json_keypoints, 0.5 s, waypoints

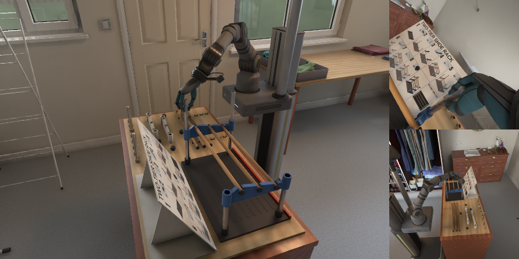R 536 403 285, 12 6 -99, 96 26 13, 10, tips 13 31 103, 19 54 103, 3 52 102. Base. Camera 749 1230 704, -24 -82 -51, -96 29 -2
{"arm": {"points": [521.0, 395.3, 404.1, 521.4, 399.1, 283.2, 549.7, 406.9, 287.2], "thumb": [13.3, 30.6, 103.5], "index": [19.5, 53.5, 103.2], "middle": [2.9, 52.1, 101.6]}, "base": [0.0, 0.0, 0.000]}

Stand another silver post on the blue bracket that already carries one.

{"arm": {"points": [524.4, 390.5, 449.2, 518.1, 392.4, 327.4, 559.9, 403.9, 333.3], "thumb": [13.3, 21.2, 103.7], "index": [19.5, 61.4, 104.3], "middle": [2.9, 60.5, 102.6]}}
